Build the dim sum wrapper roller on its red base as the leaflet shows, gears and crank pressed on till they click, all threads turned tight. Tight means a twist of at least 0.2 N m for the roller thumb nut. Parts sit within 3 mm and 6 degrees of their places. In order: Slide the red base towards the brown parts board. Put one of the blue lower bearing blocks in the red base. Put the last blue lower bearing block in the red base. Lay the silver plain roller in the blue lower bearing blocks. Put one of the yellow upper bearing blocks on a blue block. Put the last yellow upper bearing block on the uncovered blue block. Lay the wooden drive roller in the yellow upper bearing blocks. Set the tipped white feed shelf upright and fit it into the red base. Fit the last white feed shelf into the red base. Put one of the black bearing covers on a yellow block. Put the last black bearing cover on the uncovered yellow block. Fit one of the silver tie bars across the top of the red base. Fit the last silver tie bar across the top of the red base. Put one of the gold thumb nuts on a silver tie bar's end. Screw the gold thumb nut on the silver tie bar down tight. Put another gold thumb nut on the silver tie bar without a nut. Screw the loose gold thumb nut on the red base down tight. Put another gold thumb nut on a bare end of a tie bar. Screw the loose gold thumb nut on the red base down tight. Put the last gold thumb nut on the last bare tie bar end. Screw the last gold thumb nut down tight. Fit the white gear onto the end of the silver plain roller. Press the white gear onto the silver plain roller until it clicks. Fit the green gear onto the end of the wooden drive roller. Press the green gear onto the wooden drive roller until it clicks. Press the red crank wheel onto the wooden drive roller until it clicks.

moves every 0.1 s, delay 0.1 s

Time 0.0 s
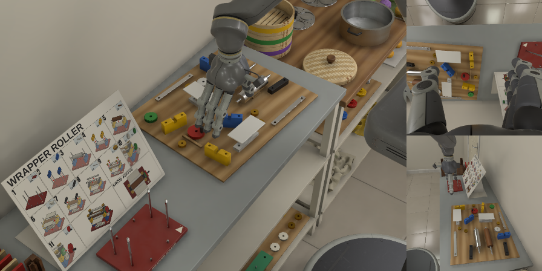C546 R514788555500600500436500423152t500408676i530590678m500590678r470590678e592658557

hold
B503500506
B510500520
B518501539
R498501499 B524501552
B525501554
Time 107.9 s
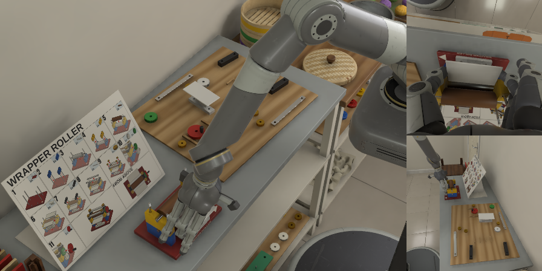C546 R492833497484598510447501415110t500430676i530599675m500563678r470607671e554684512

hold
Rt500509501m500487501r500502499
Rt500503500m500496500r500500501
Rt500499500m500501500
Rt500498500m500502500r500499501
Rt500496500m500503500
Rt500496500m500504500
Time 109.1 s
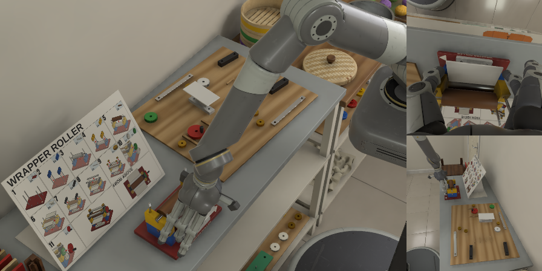C546 R492833498485598511447501415133t500420676i530617664m500577678r470618663e554684512

Ri500505496r500504496
Ri500505496r500504496
Ri500505496
Ri500504496r500505496
R500498500r500505496
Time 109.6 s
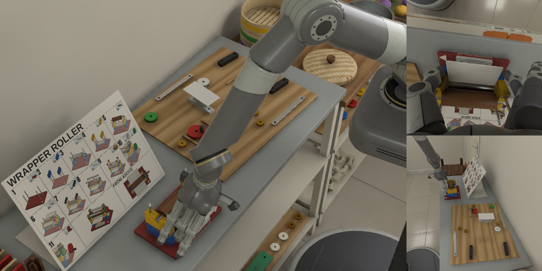C546 R492833498485598511447501415132t500421676i530622659m500577678r470621660e554684512

R500490500
R500479500r500501499
R500466500r500501499
R500457502
R500457513500505499500
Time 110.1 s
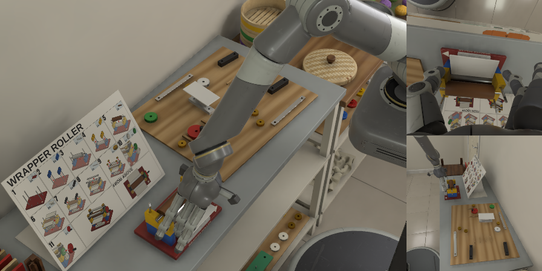C546 R492825497484598511447501415132t500421676i530624657m500577678r470623658e557678514

R500464526500510499500
R500481540500515500500
R500497550500520500500
R500504555500522499500
R500504555500521499500
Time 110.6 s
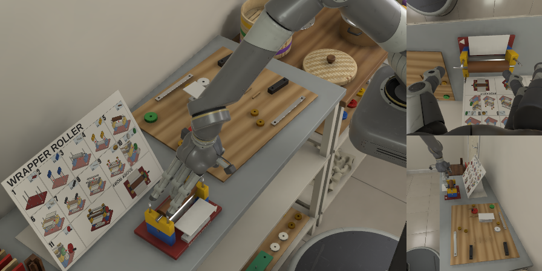C546 R492810517488598514427500432132t500421676i530625657m500577678r470623658e563668525

R501504555500521500500
R501504555500521500500
R500504555500521500500
R500505555500521500500
R501505554500521500500
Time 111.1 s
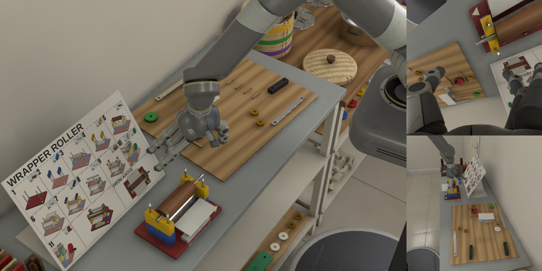C546 R492812544494598517407500463132t500421676i530625657m500577678r470623658e561669534

R501504555500521500500e491508516
R500503555500521500500
R500504555500521500500
R499504555500521501500
R500504555500521500500
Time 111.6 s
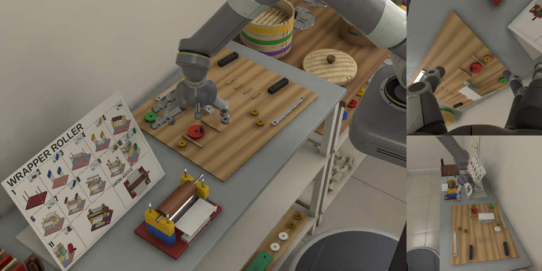C546 R492815577502599517400501507132t500421676i530625657m500577678r470623658e555675547

R501504555500521500500
R501505554500521501500
R500504555501521501500
R500504554501521500500
R500505550500519500500
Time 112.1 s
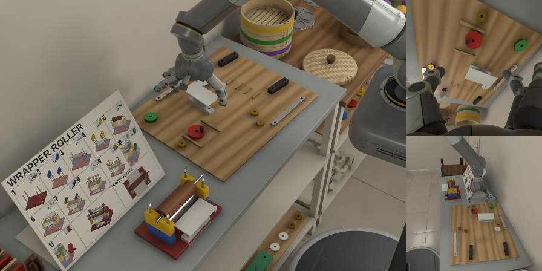C546 R493817608508599515411500546132t500421676i530625657m500577678r470623658e549685561

R500508543500516501500
R501512529500511501500
R501515513500505501500
R500510503
R499503500501500500500
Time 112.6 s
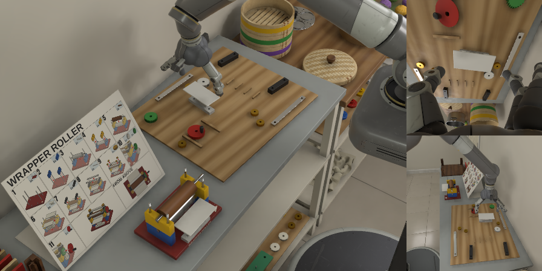C546 R493823624511599512423501564132t500421676i530625657m500577678r470623658e547693569

R500500500
hold
hold
hold
R501507499t500501500m500499500
R501514500t500504501i500498502m500494501r500500499
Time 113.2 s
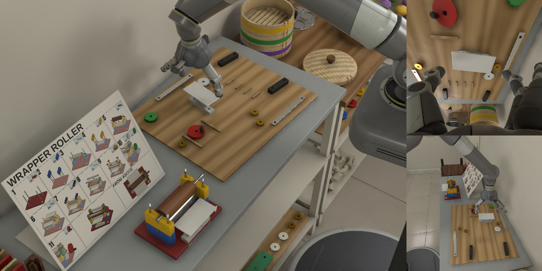C546 R493824624511599513423500564132t500421676i530625657m500577678r470623658e546693568

R501519500t500501500i500500501m500499500r500501498
R500519501t500504501i500498502m500494501r500501499
R500517500t500500499i500501499m500501500
R500513500r500503497
R501508500r500505496
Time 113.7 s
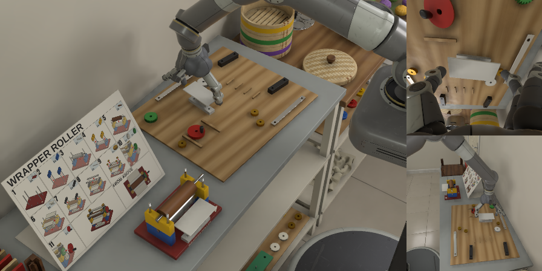C546 R493833624511599513423500564125t500424676i530622659m500572679r470620661e544699570

Rt500499500i500504496
R500500501r500503497
Rr500504496
R500500500t500505500i500503498m500497499r500503497
Rt500506500
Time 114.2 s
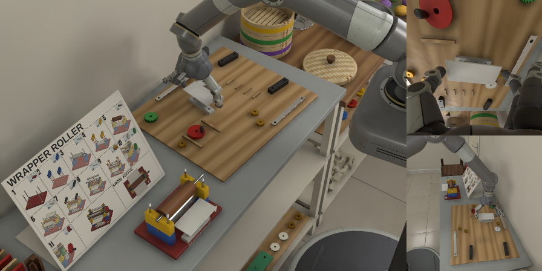C546 R493835624511599513423500564128t500423676i530622659m500574679r470621661e543700570

Rm500496500
Rm500495500
Rt500502500m500494500
Rt500502500
Rt500503500m500495500
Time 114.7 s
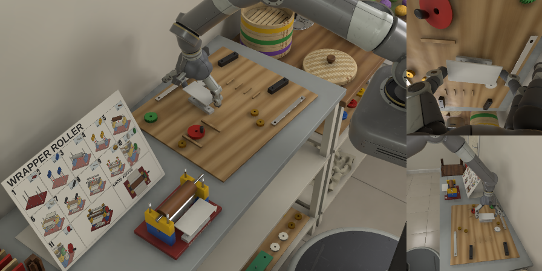C546 R493835624511599513423500564115t500428676i530624657m500567678r470621660e543700570

Rt500499500m500499500
Rt500503501i500498502m500493501r500503498
Rt500507501i500493506m500487501r500499501
R500498500t500511502m500483501r500494505
R500490500t500510501i500492506r500492506
R500480498t500512501i500492506m500483500r500491507
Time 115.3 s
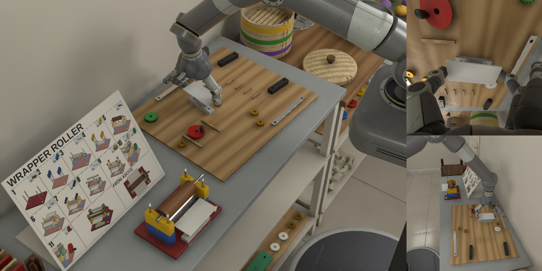C546 R493835624511599513423500564111t500429676i530620661m500564678r470621661e543700570

R499471490500501500500i500492506r500492506
R497468478500504500500i500492505r500492505
R494475463500507500500i500492505r500493504
R492485452500508500500i500492505r500496502
R492490447500509499500i500492505r500494503
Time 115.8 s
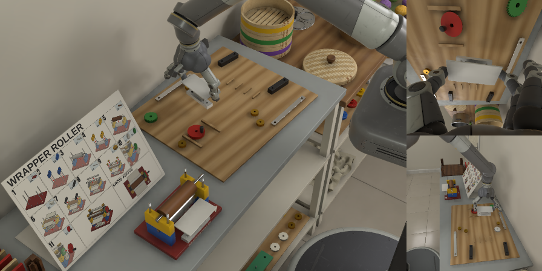C546 R491821612511599512428499570110t500430676i530607670m500563678r470606671e546689559

R492490447500510499500i500492505r500493504
R491490448500511500500
R490489448500513500500i500496502r500494503
R489486449499517499500
R488484451499521499500
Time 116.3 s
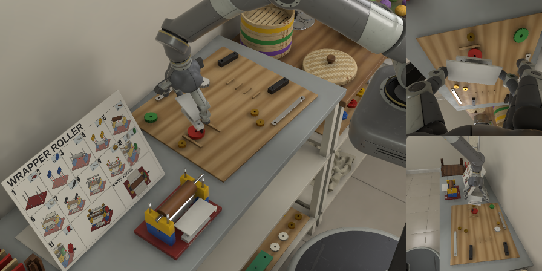C546 R486815583514599510446499584110t500430676i530598675m500563678r470598675e547685542

R486482452500527500500i500499500r500497501
R484480453500532500500
R484482453499533500500i500498501
R483486452499533500500
R483493451500530500500
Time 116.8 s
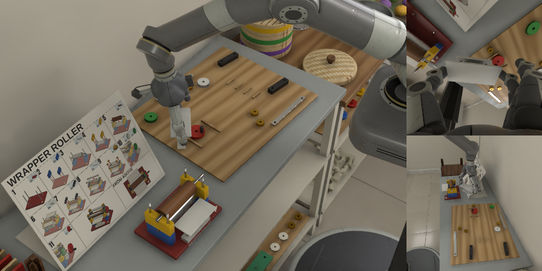C546 R479806559516599502493500600110t500430676i530596676m500563678r470595676e547686531

R483499449500525500500
R484505449499521500500
R485510451499518500500
R487518454500516500500
R488525459500514501500
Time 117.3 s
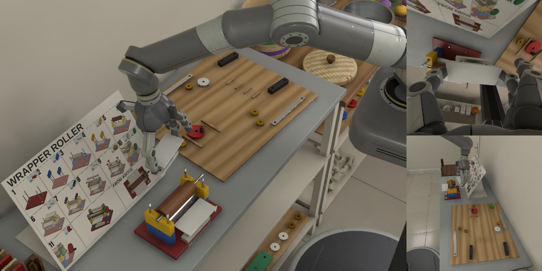C546 R470806531516599494539500592110t500430676i530595676m500563678r470595676e546693519

R492534472499509501500e492526485
R496538487499504501500
R498533497
R499523501500501501500
R501512501
